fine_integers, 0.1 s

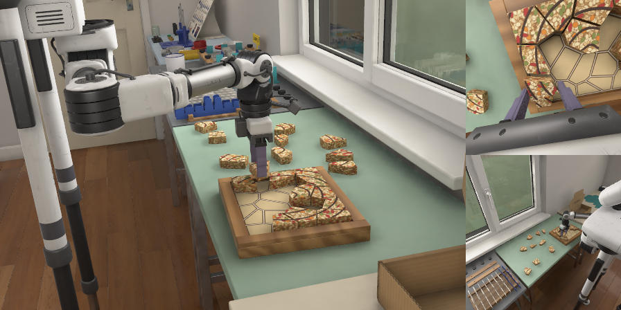R 576 -185 78, 0 0 -100, -6 -100 0, 56. Base. Camera 320 -1262 542, 17 92 -37, 98 -21 -7
57609,-18495,7759,-31362,863,17,5597,0,0,0

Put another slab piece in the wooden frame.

57625,-18386,6759,-31460,863,-77,5360,2,2,0
